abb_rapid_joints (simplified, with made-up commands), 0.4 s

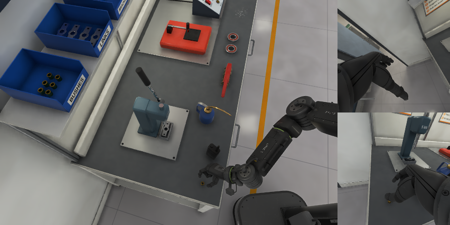R joints 3 41 -43 106 -16 -63 126, 467 -240 105, 45 30 -84, 57 -82 1, 22, tips 12 15 105, 13 64 105, 5 37 62, -8 34 56, -18 33 50. L joints 140 13 -114 98 101 -68 79, 498 -21 582, 0 0 -100, -100 0 0, 81, tips 13 10 103, 18 -89 104, 3 -89 105, -11 -90 102, -24 -88 86. Torso joints 887. Camera 566 -98 1058, 2 -44 -90, -99 8 -6
T_ROB_R: MoveAbsJ [3.4,41.2,-42.7,105.6,-16.1,-63.1,125.9], v10, fine, tool0;
T_ROB_R: g_MoveTo 22.3;
T_ROB_R: Set_thumb [12.4,15.4,104.8];
T_ROB_R: Set_index [12.6,63.8,105.5];
T_ROB_R: Set_middle [5.3,36.7,62.3];
T_ROB_R: Set_ring [-8.3,33.8,55.6];
T_ROB_R: Set_little [-17.8,32.8,50.1];
T_ROB_L: MoveAbsJ [140.5,13.3,-114.0,97.6,101.1,-68.2,79.3], v10, fine, tool0;
T_ROB_L: g_MoveTo 80.6;
T_ROB_L: Set_thumb [12.6,10.3,103.3];
T_ROB_L: Set_index [17.7,-89.0,104.3];
T_ROB_L: Set_middle [3.3,-89.5,105.3];
T_ROB_L: Set_ring [-10.5,-90.1,102.1];
T_ROB_L: Set_little [-23.7,-87.9,85.8];
Set_torso [887.5];

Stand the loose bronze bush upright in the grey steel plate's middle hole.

T_ROB_R: MoveAbsJ [1.8,30.1,-43.1,93.4,-26.9,-64.2,135.2], v150, fine, tool0;
T_ROB_R: Set_thumb [12.3,15.3,104.9];
T_ROB_R: Set_index [12.6,63.9,105.5];
T_ROB_R: Set_middle [6.0,36.7,62.5];
T_ROB_R: Set_ring [-7.6,33.9,55.5];
T_ROB_R: Set_little [-17.2,32.7,49.7];
T_ROB_L: MoveAbsJ [140.4,13.2,-114.0,97.6,101.1,-68.1,79.4], v10, fine, tool0;
